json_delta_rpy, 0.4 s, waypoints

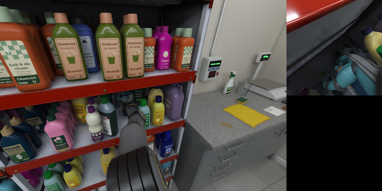R 592 -80 1259, 89 46 0, 46 -88 7, 46, tips 13 10 105, 20 68 106, 5 68 105. Base. Head -31 29. Camera 19 112 1585, 75 -45 -49, -52 -86 0

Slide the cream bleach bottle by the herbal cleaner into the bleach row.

{"arm": {"position": {"x": -0.5, "y": 0.0, "z": 0.2}, "rotation": {"roll": 0.0, "pitch": -0.1, "yaw": 0.0}, "grip": 0.57, "thumb": {"thumb_x": 0.5, "thumb_y": -0.1, "thumb_z": 0.0}, "index": {"index_x": 0.0, "index_y": 0.1, "index_z": 0.0}}, "base": {"forward": -65.2, "left": 12.6, "turn_left": -0.1}, "head": {"pan": 0.1, "tilt": 0.0}}
